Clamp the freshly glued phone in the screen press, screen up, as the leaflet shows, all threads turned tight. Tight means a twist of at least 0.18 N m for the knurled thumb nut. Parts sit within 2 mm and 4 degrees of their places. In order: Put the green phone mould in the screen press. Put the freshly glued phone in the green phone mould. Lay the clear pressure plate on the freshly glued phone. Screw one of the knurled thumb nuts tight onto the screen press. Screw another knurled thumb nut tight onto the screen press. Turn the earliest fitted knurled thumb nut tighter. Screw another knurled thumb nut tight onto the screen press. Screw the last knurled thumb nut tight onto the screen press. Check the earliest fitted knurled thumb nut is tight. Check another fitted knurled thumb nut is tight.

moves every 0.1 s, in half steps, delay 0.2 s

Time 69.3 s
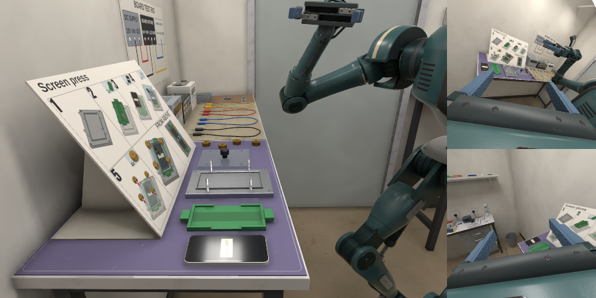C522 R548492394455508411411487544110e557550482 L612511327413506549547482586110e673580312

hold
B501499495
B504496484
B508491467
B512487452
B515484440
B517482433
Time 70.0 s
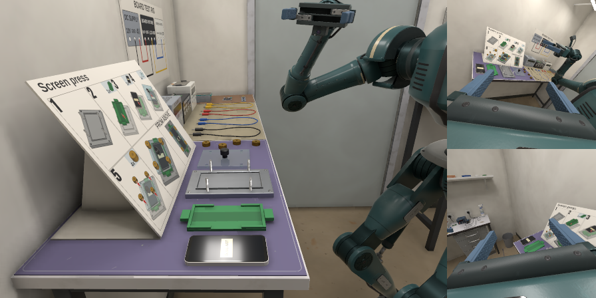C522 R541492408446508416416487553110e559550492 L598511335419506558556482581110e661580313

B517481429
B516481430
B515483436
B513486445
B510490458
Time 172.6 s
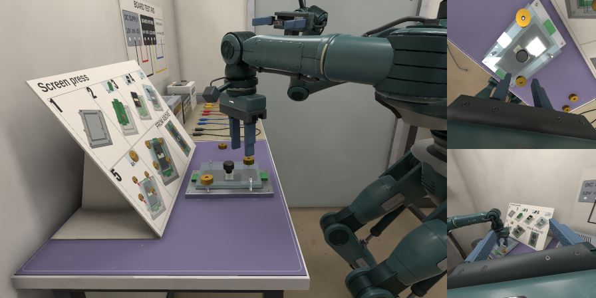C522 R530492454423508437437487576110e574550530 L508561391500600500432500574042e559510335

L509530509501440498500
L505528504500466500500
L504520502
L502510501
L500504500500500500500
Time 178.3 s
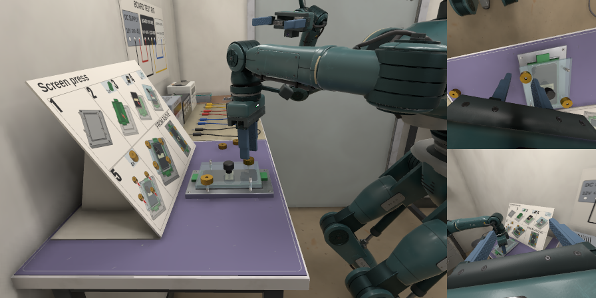C522 R530492454423508437437487576110e574550530 L512563397505600499466500406042e557514339

L509486546498416481500
L508486548502416481500
L508484548504414482500
L507484550508414484500
L505484551510414485500
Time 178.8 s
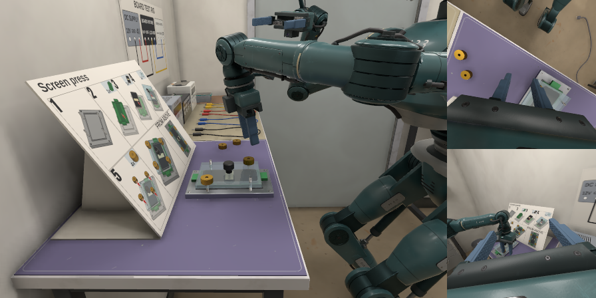C522 R530492454423508437437487576110e574550530 L514559409519598509541500409042e553513348

L503486550513414486500e503500488
L500490551514414489500e508498479
L500496551515414492500
L498502550516414494500
L496508547517414497500
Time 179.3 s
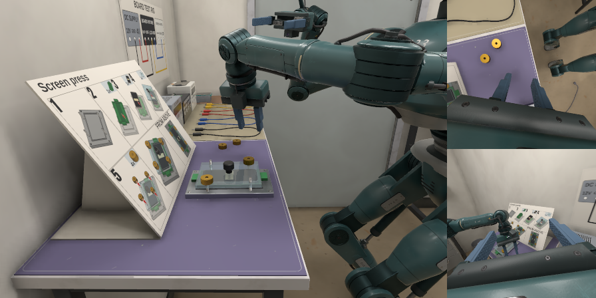C522 R530492454423508437437487576110e574550530 L515556423513593534594500465042e554513345

L494512546518414500500
L495514544517414501500
L493512543516416503500
L493512539514418507500
L494512537514420509500e488496530
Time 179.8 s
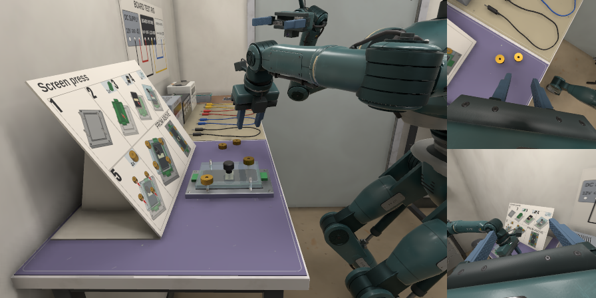C522 R530492454423508437437487576110e574550530 L514559436475585546588500547042e556513340

L494512535513420510500e481502549
L493512534511418514500e476502568
L493514530508424515500
L497518525507434512500
L498520514505454509500
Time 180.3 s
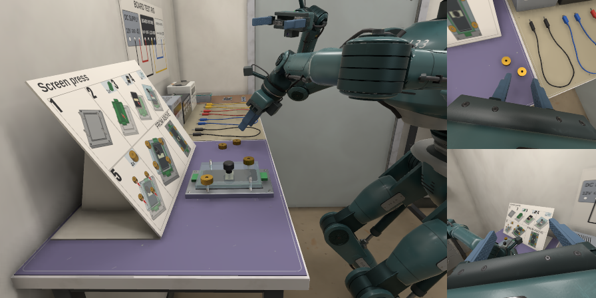C522 R530492454423508437437487576110e574550530 L513562445440577524538501593042e552513354

L499516506502476505500
L499512502
L500508500500496500500
L500504500
hold
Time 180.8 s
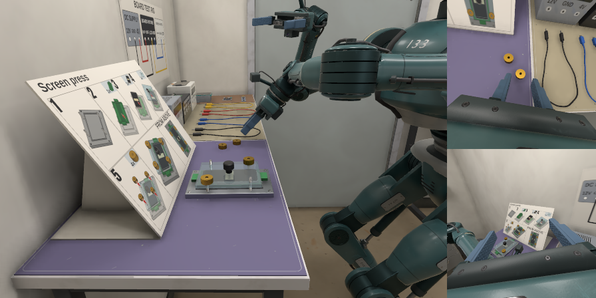C522 R530492454423508437437487576110e574550530 L512566446435574515522500598042e550515363

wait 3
L494506499500500500494
L487514500
L479524503
L476528504
L473530505
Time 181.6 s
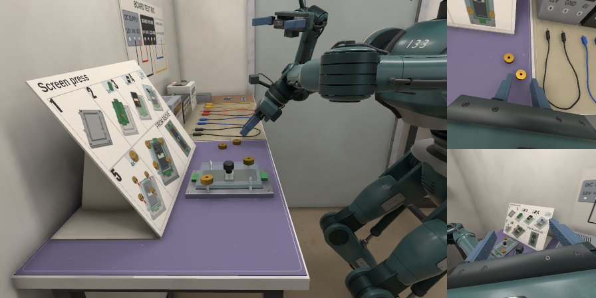C522 R530492454423508437437487576110e574550530 L510568446435574514521500598036e550517364

L476526504
L485518504
L493510501
L497504501
hold
